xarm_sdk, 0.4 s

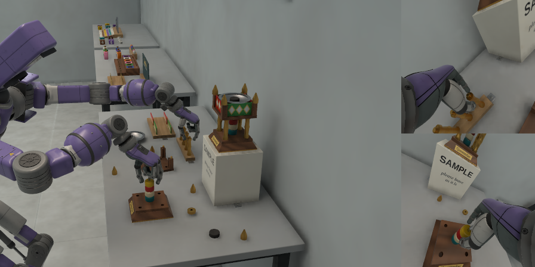R 641 -61 115, 2 1 -100, 100 -5 2, 25, tips 15 19 125, 14 75 126, 7 44 69, -10 40 63. L 724 347 99, 0 0 -100, -100 -9 0, 14, tips 15 -26 124, 15 -67 125, 6 -44 74, -10 -40 66. Base. Camera 929 -1289 833, -9 91 -40, 99 11 2
right.set_servo_cartesian([641.3, -61.4, 115.1, 178.8, -0.8, 87.4])
right.set_gripper_position(225)
right.move_thumb(15.2, 19.1, 124.5)
right.move_index(14.5, 75.0, 125.7)
right.move_middle(6.7, 44.0, 69.1)
right.move_ring(-10.1, 40.4, 62.5)
left.set_servo_cartesian([723.8, 347.5, 98.8, -180.0, 0.1, -84.8])
left.set_gripper_position(125)
left.move_thumb(15.3, -26.3, 123.9)
left.move_index(15.4, -67.2, 125.0)
left.move_middle(6.4, -43.6, 73.6)
left.move_ring(-10.0, -40.1, 65.9)
base.move(0.0, 0.0, 0.0)

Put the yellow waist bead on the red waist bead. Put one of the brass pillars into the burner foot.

right.set_servo_cartesian([644.5, -69.0, 136.7, 178.8, -0.8, 87.4])
right.set_gripper_position(230)
right.move_thumb(15.4, 18.4, 124.5)
right.move_index(14.5, 75.2, 125.7)
right.move_middle(5.7, 43.1, 74.5)
right.move_ring(-10.1, 40.5, 64.9)
left.set_servo_cartesian([724.7, 346.8, 98.7, -180.0, 0.1, -85.3])
left.set_gripper_position(51)
left.move_thumb(15.3, -32.5, 124.6)
left.move_index(15.3, -61.3, 125.8)
left.move_middle(6.5, -43.6, 74.0)
left.move_ring(-10.0, -40.0, 66.2)
base.move(0.0, 0.1, 0.0)
